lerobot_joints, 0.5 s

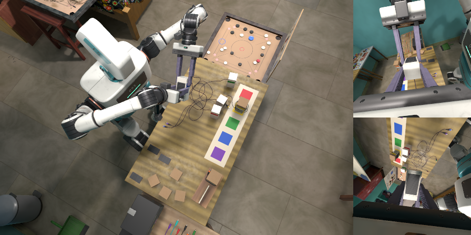R joints 149 14 -113 80 -12 64 122, 380 113 435, 0 65 -76, -93 -29 -25, 49. L joints 119 69 -64 115 -52 78 -17, 369 151 435, 38 -70 -61, -93 -28 -25, 48. Torso joints 333. Base. Camera 719 -214 1416, -26 20 -95, 77 64 -7
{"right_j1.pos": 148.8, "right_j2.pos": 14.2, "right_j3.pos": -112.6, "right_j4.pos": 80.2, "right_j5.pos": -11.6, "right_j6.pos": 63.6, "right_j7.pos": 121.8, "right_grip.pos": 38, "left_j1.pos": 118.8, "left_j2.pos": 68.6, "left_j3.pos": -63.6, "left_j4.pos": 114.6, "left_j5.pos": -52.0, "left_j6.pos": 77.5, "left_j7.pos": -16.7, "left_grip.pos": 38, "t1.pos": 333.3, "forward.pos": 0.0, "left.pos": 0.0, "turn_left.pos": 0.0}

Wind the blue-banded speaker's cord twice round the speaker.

{"right_j1.pos": 148.8, "right_j2.pos": 14.3, "right_j3.pos": -112.5, "right_j4.pos": 80.1, "right_j5.pos": -11.6, "right_j6.pos": 63.8, "right_j7.pos": 121.7, "right_grip.pos": 69, "left_j1.pos": 118.9, "left_j2.pos": 68.6, "left_j3.pos": -63.6, "left_j4.pos": 114.7, "left_j5.pos": -52.1, "left_j6.pos": 77.6, "left_j7.pos": -16.5, "left_grip.pos": 30, "t1.pos": 333.4, "forward.pos": 0.0, "left.pos": 0.1, "turn_left.pos": 0.0}
